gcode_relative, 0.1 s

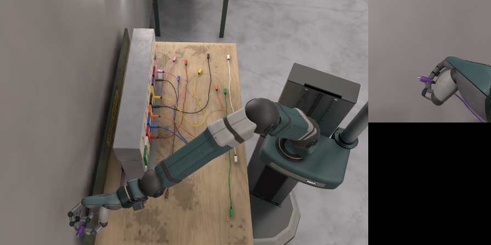R 699 -470 465, 94 -6 -34, 4 -96 27, 2, tips 18 36 106, 18 60 108, 7 45 62. Base. Camera 760 -126 1340, -49 -24 -84, -44 90 0

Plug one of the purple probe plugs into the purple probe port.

G91 G1 X1.3 Y0.8 Z15.6 A-0.3 B-1.2 C-0.1 S0.0
